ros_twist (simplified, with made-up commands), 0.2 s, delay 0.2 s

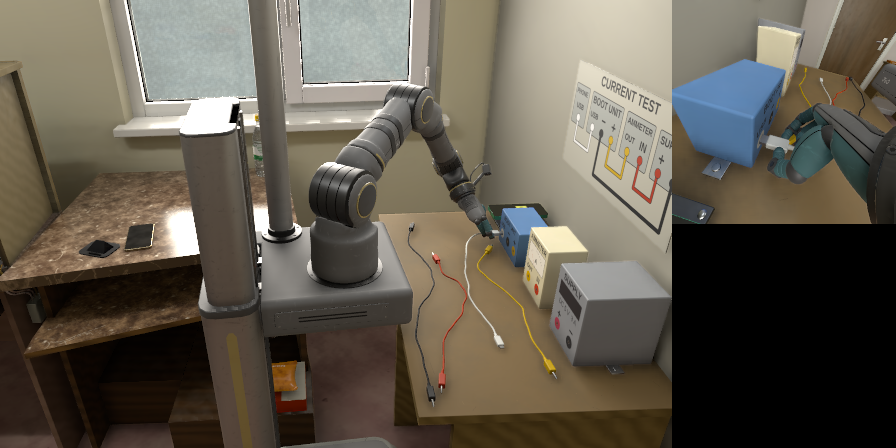R 456 228 25, 53 -15 -84, -24 -97 2, 6, tips 14 25 90, 15 51 91, 5 38 53. Base. Camera -45 -901 693, 9 88 -47, 99 -11 -3

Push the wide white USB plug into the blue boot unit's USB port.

twist: {linear: {x: 0.004, y: 0.001, z: -0.001}, angular: {x: -0.01, y: 0.00, z: -0.04}}
gripper: {position: 0.000}
thumb: {thumb_x: 0.005, thumb_y: 0.045, thumb_z: -0.025}
index: {index_x: 0.010, index_y: -0.035, index_z: -0.025}
middle: {middle_x: 0.000, middle_y: 0.000, middle_z: 0.000}
cmd_vel: {linear: {x: 0.000, y: 0.000}, angular: {z: 0.00}}
